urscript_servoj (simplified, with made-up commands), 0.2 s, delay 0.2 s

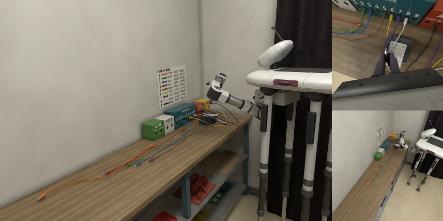R joints -58 114 71 114 85 103 -102, 701 25 197, 29 30 -91, 70 -72 -1, 14. Torso joints 558. Base. Camera -655 1452 668, 79 -56 -26, -59 -80 -7
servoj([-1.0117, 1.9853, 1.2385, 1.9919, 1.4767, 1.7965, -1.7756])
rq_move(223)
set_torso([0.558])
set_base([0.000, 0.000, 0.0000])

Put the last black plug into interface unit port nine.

servoj([-0.8470, 1.9159, 1.3673, 1.7832, 1.6218, 1.6477, -1.4559])
rq_move(254)
set_base([0.000, 0.000, -0.0001])
